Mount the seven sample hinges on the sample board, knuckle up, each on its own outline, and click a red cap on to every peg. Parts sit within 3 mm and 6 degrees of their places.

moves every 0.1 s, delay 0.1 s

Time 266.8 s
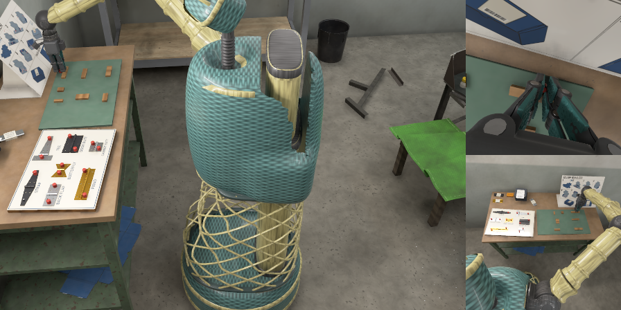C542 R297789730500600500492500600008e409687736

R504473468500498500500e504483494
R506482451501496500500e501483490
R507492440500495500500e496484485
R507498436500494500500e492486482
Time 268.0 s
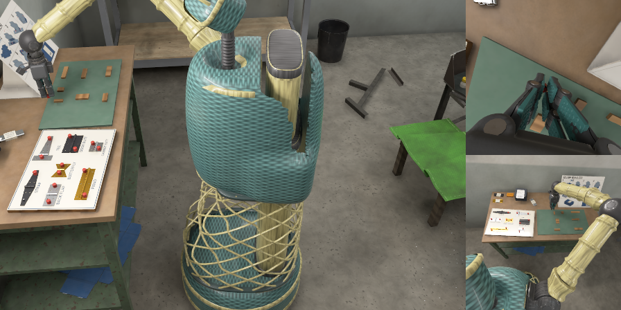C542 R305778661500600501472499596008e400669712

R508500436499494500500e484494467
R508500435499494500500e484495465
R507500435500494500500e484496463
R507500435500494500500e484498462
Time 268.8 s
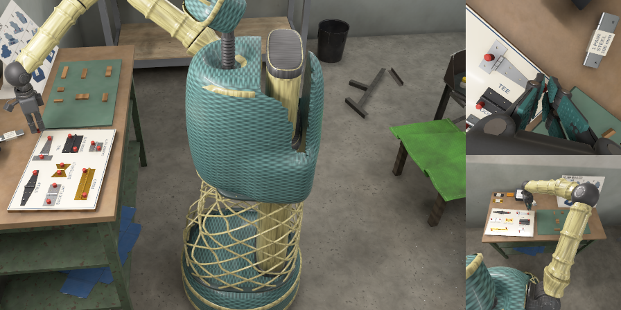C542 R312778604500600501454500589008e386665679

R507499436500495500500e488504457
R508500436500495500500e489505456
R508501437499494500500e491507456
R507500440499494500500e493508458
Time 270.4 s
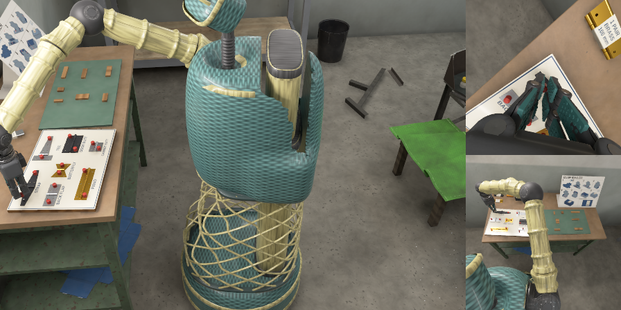C542 R321781527500600501436499576008e378677621

hold
hold
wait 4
R500500501
hold
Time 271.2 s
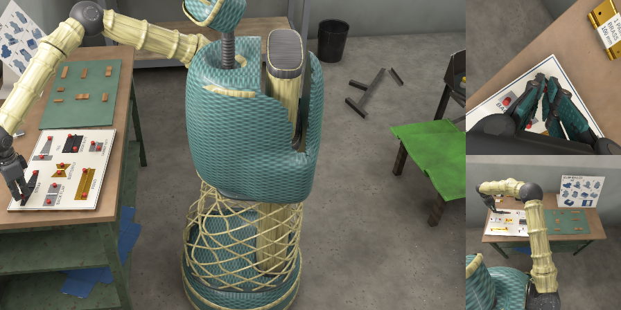C542 R321783527500600500435499576008e377677621

hold
hold
R500502500
R500505500
R500507500
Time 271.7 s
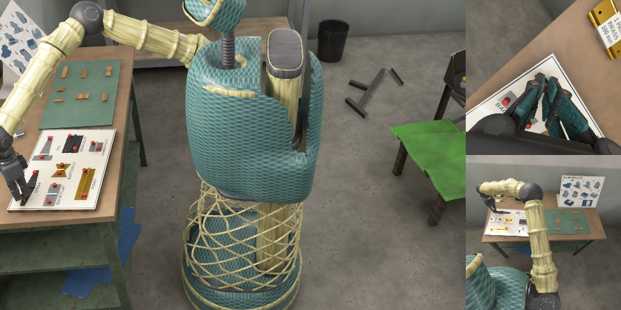C542 R321783527500600500435499576008e377678621

R500507500
R500504500
hold
hold
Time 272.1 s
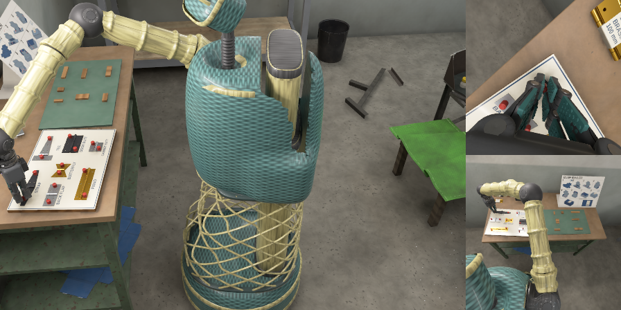C542 R321786527500600500435499576008e377679621

R500504500
R500509500
R500511500
R500513500
R500514500
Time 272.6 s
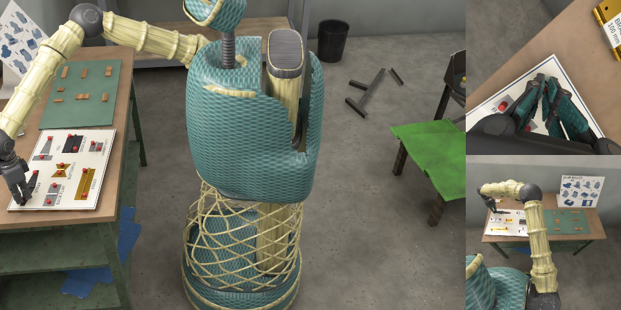C542 R321787527499600500436500576008e377679620

hold
R500509500
R500504500
R500500500
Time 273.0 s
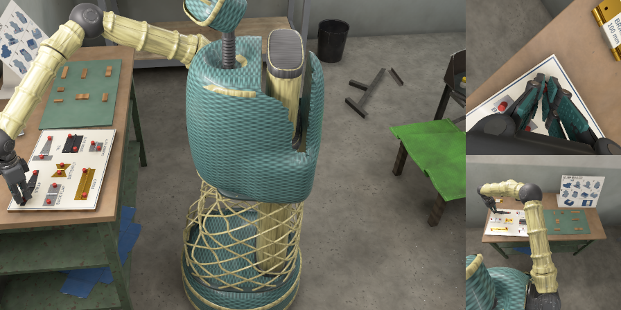C542 R321787527499600500436499576008e377679620

R500498500e498502503
R500497500e498502503
Re500500502
hold
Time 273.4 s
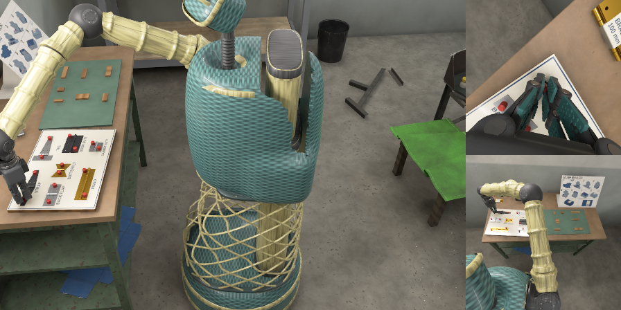C542 R321787527500600500435500576008e376680621

hold
hold
R500497500500500500512
hold
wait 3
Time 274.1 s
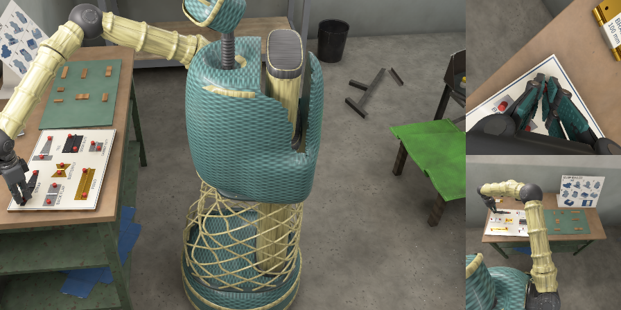C542 R321787527500600500436500576009e376680621

hold
hold
hold
hold
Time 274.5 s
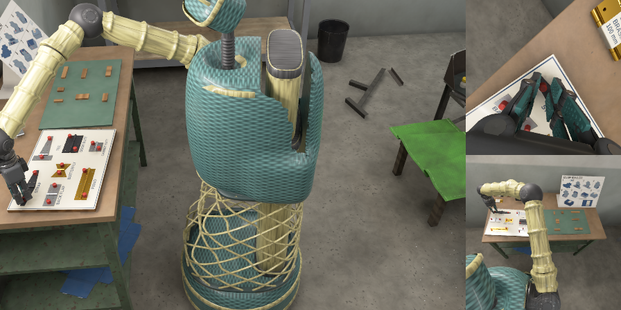C542 R321786527500600500436500576020e377679621

R501492500
R501482500500500500532
R503471501
R507463502500500500540
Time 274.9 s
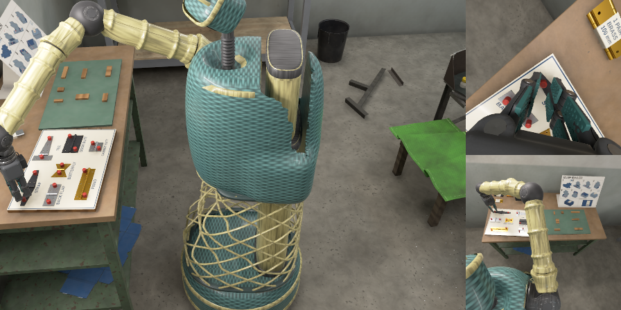C542 R321781527500600500436500576025e378677622

R513457505e512475513
R519455507e513472517
R524462509
R526471509
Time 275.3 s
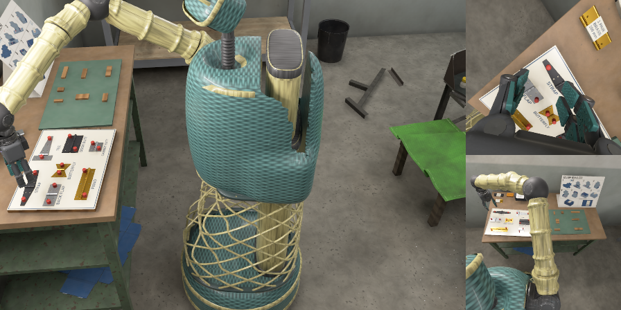C542 R328762529499600500436500576060e383666627

R525480508
R521486507
R515491505
R510495503
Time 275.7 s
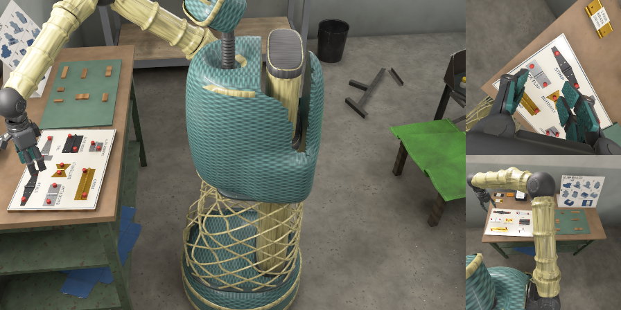C542 R338754533499600500436500576060e389656633

R505499502
R502500501
hold
hold
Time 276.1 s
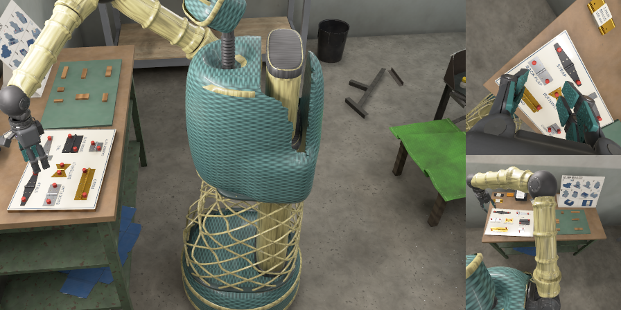C542 R340753534500600500436500576060e391654634

hold
hold
hold
hold
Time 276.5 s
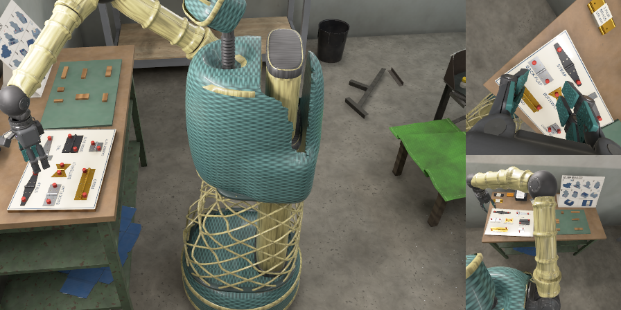C542 R340753533500600500436500576060e391654634

hold
hold
hold
hold
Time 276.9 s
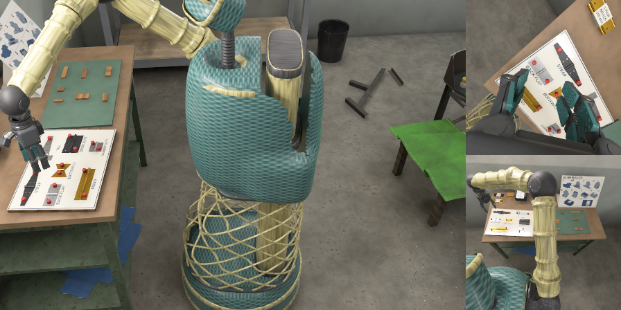C542 R340753533500600500436500576060e391654634

done
